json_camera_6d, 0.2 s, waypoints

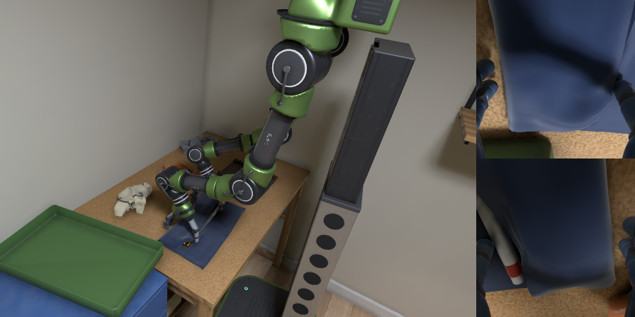R -136 191 1400, -12 84 53, -86 -35 36, 126, tips 0 -73 146, 12 72 146, -12 72 147. L -216 285 1232, -14 84 53, 86 37 -35, 117, tips 0 68 146, 12 -67 146, -12 -67 147. Base. Camera 939, 13 -84 -52
{"right": {"position": [-0.136, 0.191, 1.400], "rotation": [-0.490, 0.411, -0.768, -0.863, -0.352, 0.363], "gripper": 0.126, "thumb": [0.000, -0.073, 0.146], "index": [0.012, 0.072, 0.146], "middle": [-0.012, 0.072, 0.147]}, "left": {"position": [-0.216, 0.285, 1.232], "rotation": [0.489, -0.408, 0.771, 0.861, 0.366, -0.353], "gripper": 0.117, "thumb": [0.000, 0.068, 0.146], "index": [0.012, -0.067, 0.146], "middle": [-0.012, -0.067, 0.147]}, "base": [0.000, 0.000, 0.000]}

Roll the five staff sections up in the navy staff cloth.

{"right": {"position": [-0.137, 0.195, 1.403], "rotation": [-0.489, 0.408, -0.771, -0.865, -0.343, 0.366], "gripper": 0.126, "thumb": [0.000, -0.073, 0.146], "index": [0.012, 0.072, 0.146], "middle": [-0.012, 0.072, 0.147]}, "left": {"position": [-0.216, 0.287, 1.233], "rotation": [0.489, -0.410, 0.770, 0.864, 0.347, -0.364], "gripper": 0.118, "thumb": [0.000, 0.068, 0.145], "index": [0.012, -0.067, 0.146], "middle": [-0.012, -0.067, 0.147]}, "base": [0.000, 0.000, 0.000]}
